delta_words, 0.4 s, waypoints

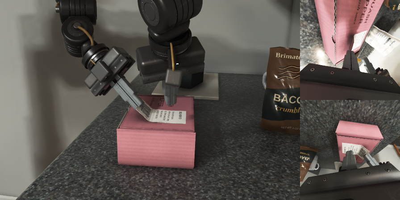R 40 189 596, 5 87 50, -97 17 -19, 0. L -28 222 658, 66 63 -42, 66 -75 -8, 0. Base. Camera 333, 0 31 95, 100 0 0

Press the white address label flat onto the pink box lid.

R right 1 tipaway 0 L left 1 near 1 tipaway 0 close 1 B500500500
